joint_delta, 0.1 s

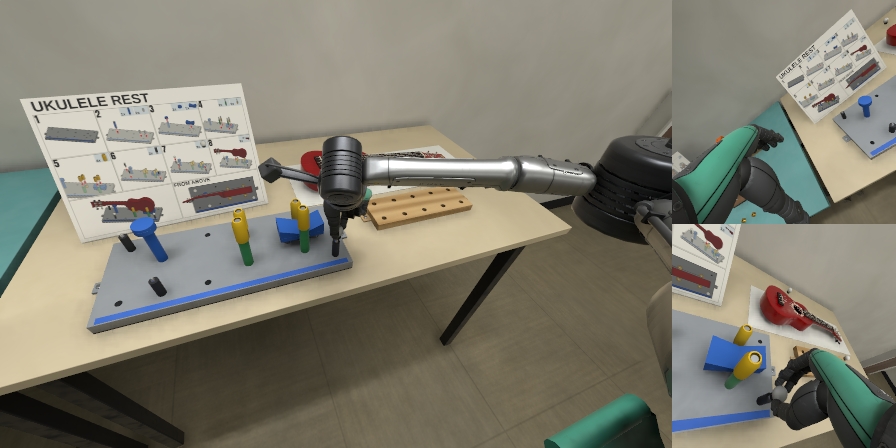R joints 93 52 -91 119 -131 93 -82, 498 -179 101, -1 0 -100, 86 -50 -1, 16, tips 16 31 124, 24 62 126, 5 62 125, -10 43 56, -22 42 51. L joints 4 90 35 109 89 -85 19, 448 419 325, 0 -1 -100, -100 0 0, 96, tips 15 12 123, 21 -106 124, 4 -106 125, -13 -107 122, -28 -104 102. Torso joints 239. Base. Head -20 36. Camera 139 -30 474, 68 -28 -68, -34 -94 4

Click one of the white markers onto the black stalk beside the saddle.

R499494496499492504503485t502518494i499491497m501492496r500500500l500500501 B500500500
